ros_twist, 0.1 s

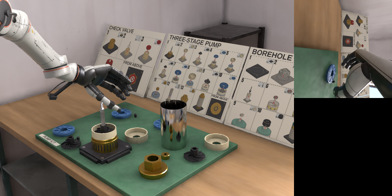R 780 304 77, 47 -57 -67, 81 58 7, 89, tips 21 11 176, 30 121 178, 5 121 178, -18 122 173, -39 125 155. Base. Camera -61 -712 594, 65 67 -36, 71 -71 -4

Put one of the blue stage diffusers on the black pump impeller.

twist: {linear: {x: 0.001, y: 0.002, z: -0.090}, angular: {x: 0.00, y: 0.00, z: 0.00}}
gripper: {position: 0.088}
thumb: {thumb_x: 0.000, thumb_y: 0.000, thumb_z: 0.000}
index: {index_x: 0.000, index_y: 0.000, index_z: 0.000}
middle: {middle_x: 0.000, middle_y: 0.000, middle_z: 0.000}
ring: {ring_x: 0.000, ring_y: 0.000, ring_z: 0.000}
little: {little_x: 0.000, little_y: 0.000, little_z: 0.000}
cmd_vel: {linear: {x: 0.000, y: 0.000}, angular: {z: 0.00}}
